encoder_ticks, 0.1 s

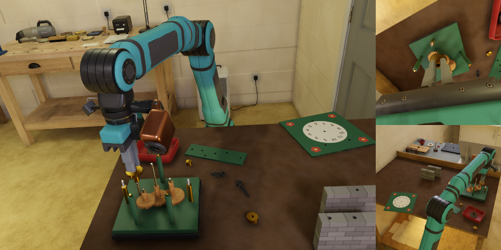R joints 7 20 65 0 95 -95, 844 -102 1047, 0 0 -100, -100 5 0, 11. Base. Camera 1335 164 1453, -83 -21 -51, -19 98 -10
2133,2273,2792,2049,3125,972,11,0,0,2048

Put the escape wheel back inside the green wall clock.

2133,2272,2801,2049,3117,972,0,0,0,2048
